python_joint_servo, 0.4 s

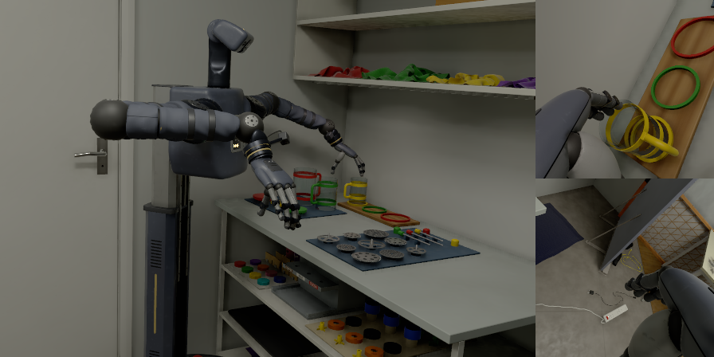R joints 69 101 -68 133 -120 73 -111, 400 -438 240, -1 0 -100, 87 -50 0, 96, tips 15 -12 123, 21 106 124, 4 106 125, -13 107 122, -28 104 102. L joints 60 101 -86 62 137 -41 -49, 342 771 152, 0 1 -100, -98 -18 0, 96, tips 15 16 121, 21 -110 122, 4 -110 123, -13 -111 120, -28 -109 99. Torso joints 720. Base. Camera 758 -1634 565, -30 93 -19, 95 32 5
right.servo_j([1.203, 1.756, -1.183, 2.324, -2.098, 1.277, -1.944])
right.gripper.move(0.096)
right.move_thumb(0.015, -0.012, 0.123)
right.move_index(0.021, 0.106, 0.124)
right.move_middle(0.004, 0.106, 0.125)
right.move_ring(-0.013, 0.107, 0.122)
right.move_little(-0.028, 0.104, 0.102)
left.servo_j([1.044, 1.768, -1.501, 1.077, 2.386, -0.721, -0.855])
left.gripper.move(0.096)
left.move_thumb(0.015, 0.016, 0.121)
left.move_index(0.021, -0.110, 0.122)
left.move_middle(0.004, -0.110, 0.123)
left.move_ring(-0.013, -0.111, 0.120)
left.move_little(-0.028, -0.109, 0.099)
torso.move(0.720)
base.move(0.000, 0.000, 0.000)

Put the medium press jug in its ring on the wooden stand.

right.servo_j([1.203, 1.764, -1.183, 2.327, -2.096, 1.272, -1.945])
left.servo_j([1.045, 1.762, -1.496, 1.075, 2.383, -0.725, -0.858])
base.move(0.000, 0.000, 0.021)
